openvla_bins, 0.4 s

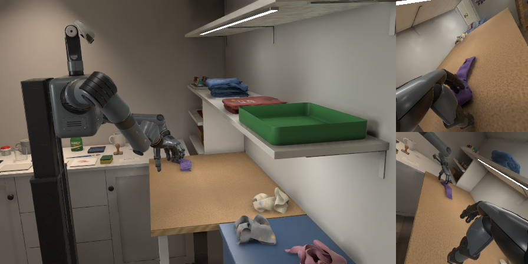R -144 135 1578, 11 92 37, 45 -37 81, 80, tips 17 -2 124, 28 95 124, 6 95 125, -17 95 121. L -142 151 2132, 14 98 12, -73 2 68, 60, tips 17 -8 123, 27 -85 125, 6 -85 125, -16 -85 121. Base. Camera 1463, -4 -97 -22

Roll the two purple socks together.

128 128 128 128 128 128 212 128 128 128 128 128 128 128 128 128 128 128 128 133 130 124 128 128 128 160 128 128 128 128 128 128 128 128 128 128 128 128 128 128 128
